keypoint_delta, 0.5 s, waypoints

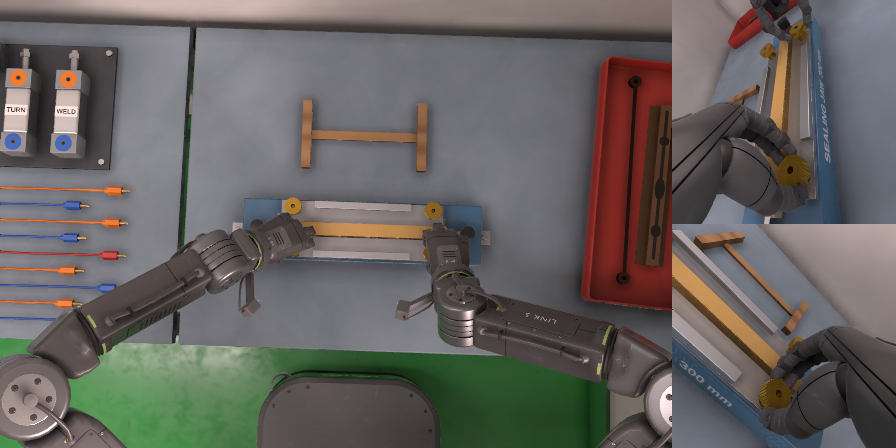R 152 1172 80, 0 100 -1, -3 1 100, 25, tips 12 20 104, 21 57 106, 5 59 105, -8 34 56, -18 33 50. L -77 1172 89, -1 100 0, -89 0 -45, 26, tips 12 -19 104, 20 -57 105, 5 -57 105, -8 -34 55, -18 -33 50. Base. Camera 1240, 0 99 11, 100 0 0

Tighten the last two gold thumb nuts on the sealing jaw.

R501501500489500523509499480t507545475i496475490m499477488r500500497l501500498 L499500501519500516485500480t507456477i497523491m499521490r500500497l501500497 B500500500
